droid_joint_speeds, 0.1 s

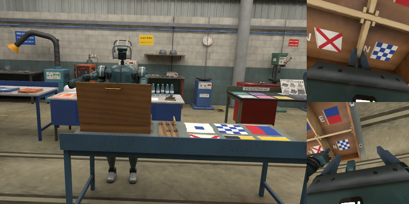R joints 44 61 -38 123 78 -110 50, 367 -289 230, -1 -1 -100, 0 -100 1, 110. L joints 54 2 -87 89 54 -90 85, 341 -78 49, 0 0 -100, -2 -100 0, 8. Torso joints 483. Base. Camera 2500 333 663, -98 0 -20, 0 100 3

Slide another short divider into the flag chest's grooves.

[0.00, 0.00, 0.00, 0.00, 0.00, 0.00, 0.00, 0.00, -0.03, 0.00, -0.02, -0.04, -0.03, 0.05, -0.02, 1.00, 0.000, 0.000, 0.000, 0.00]
